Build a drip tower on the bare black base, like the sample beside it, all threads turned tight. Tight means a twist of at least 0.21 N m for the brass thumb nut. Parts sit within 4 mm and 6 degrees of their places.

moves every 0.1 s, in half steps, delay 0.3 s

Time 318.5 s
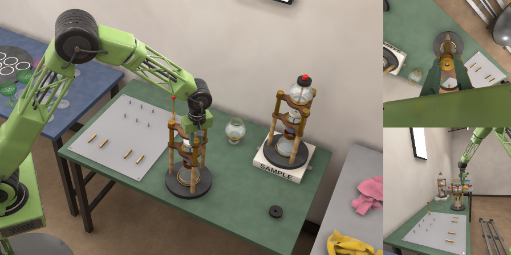C544 R515809545501600499406501465027e423678527

R500498502502582498500
R500498502504582498500
R500498502504582496500
R500498502502582496500
R500498502502582498500
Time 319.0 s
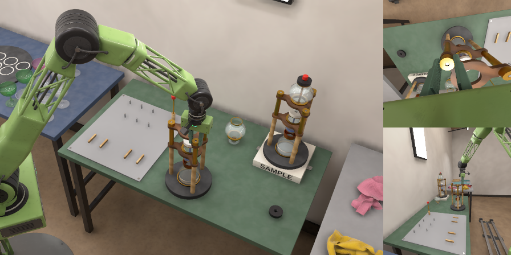C544 R515809545501600499409501541027e423678527

R500498502502572498500
R500498502500542498500
hold
hold
R500498500500500500511
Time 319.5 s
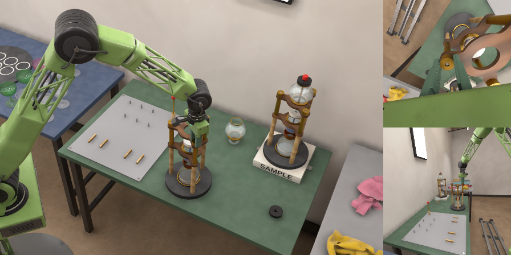C544 R515809546501600500457501590027e423678526

hold
hold
R500500500500498498500
hold
R500498500500476500500
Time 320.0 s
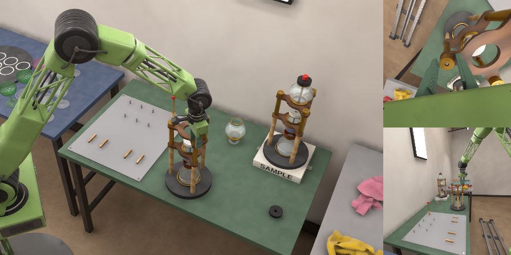C544 R515809546501600500459501591038e423678526

R502500500498442500500
R502500500498422500500
R500500500498418502500
R500500500498418502500
R500500500500418500500
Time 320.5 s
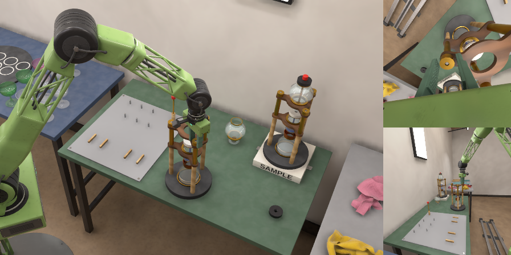C544 R515809546502600499435502576039e422677526

R500500500500418500500
R500500500498418500500
R500500502498418500500
R500500500498418500500
R500500498498418500500
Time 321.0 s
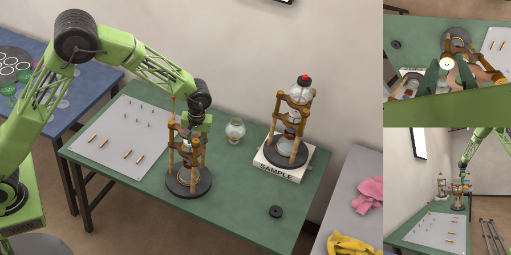C544 R515809546502600500400502502039e423678526

R500500500498418502500
R500500500498418502500
R500500500498418500500
R500500500500418500500
R500500500500418500500
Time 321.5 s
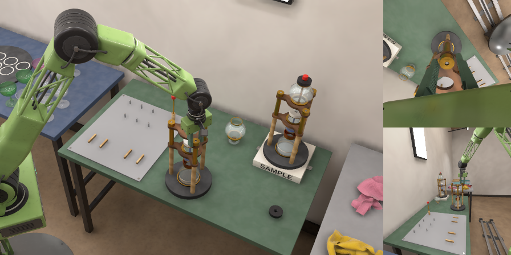C544 R515809546502600499427501432038e423678527

R500502500498418500500
R500500500498418500500
R500498500498418500500
R500500500498418500500
R500500500498418500500
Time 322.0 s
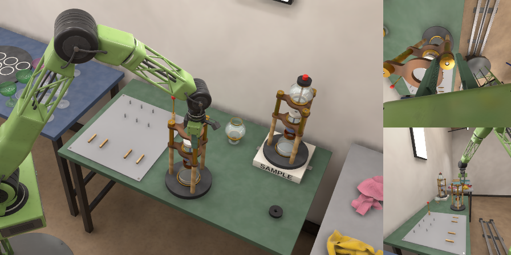C544 R515809546502600500495500400038e422677526

R500500500498418502500
R500500500498418502500
R500500500498418500500
R500500500498418500500
R500500500498418500500
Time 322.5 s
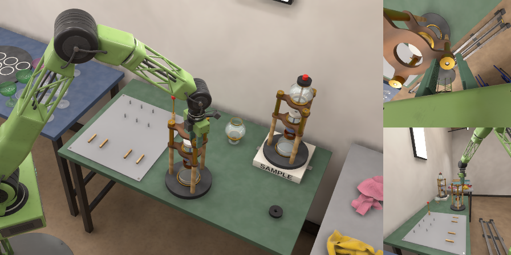C544 R515809546502600499560499420038e423677526

R500500500498418500500
R500500500498418500500
R500500500498418500500
R500500500498418502500
R500500500498418502500
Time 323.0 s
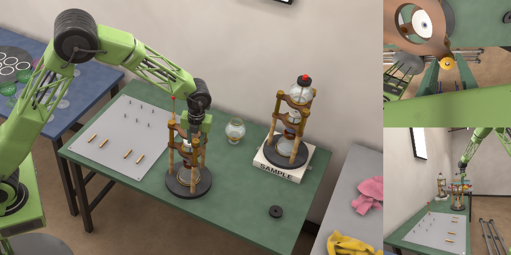C544 R515809546502600499600498492038e422677527

R500502500500418500500
R500500500500418500500
R500498500498418500500
R500500500498418500500
R500500500498424500500
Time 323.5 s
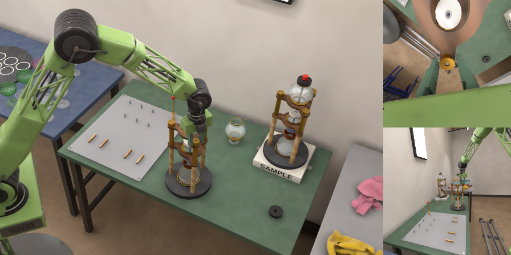C544 R515809546502600500577498564038e423677526

R500500500500452500500
hold
R500500498500498500500
hold
R500500500500500500482
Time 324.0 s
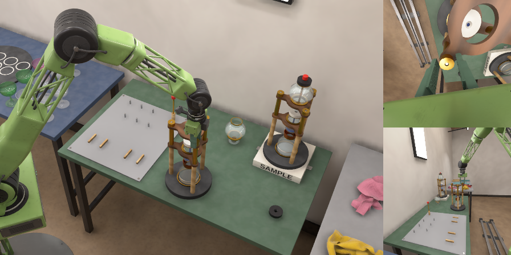C544 R515809546502600500535499594038e422677526

hold
hold
hold
hold
R500502500500500500491
R500502500500518500500
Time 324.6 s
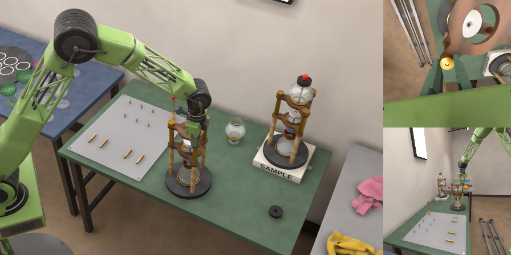C544 R515809546502600500535499594028e422677526

R500502500500552500500
R500502500502576500500
R500500500502582500500
R500500500502582500500
R500500500504582498500
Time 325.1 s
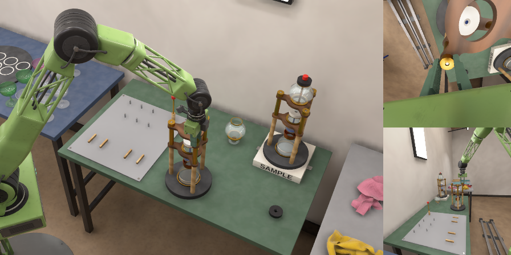C544 R515809546502600499550499586027e423677526

R500500500504582498500
R500500500504582498500
R500500500502582498500
R500500500502582498500
R500500500502582498500
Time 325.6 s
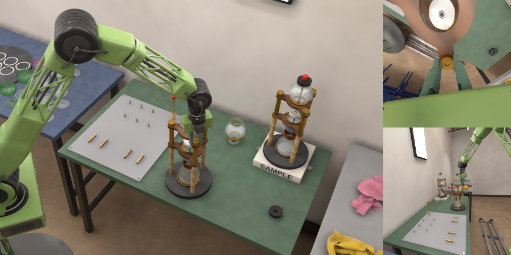C544 R515809546501600499598499520027e423678527

R500500500502582498500
R500500500502582496500
R500500500502582496500
R500500500502582498500
R500500500502582498500
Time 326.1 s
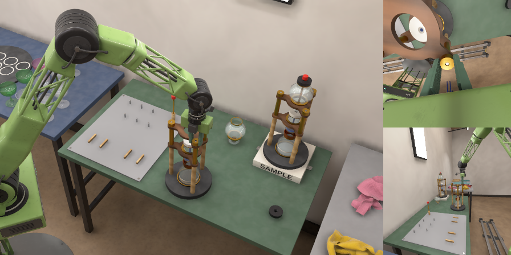C544 R515809546501600499588499453027e423678527

R500500500502582498500
R498500500502582498500
R498500500502582498500
R498500500502584498500
R498500500502584500500
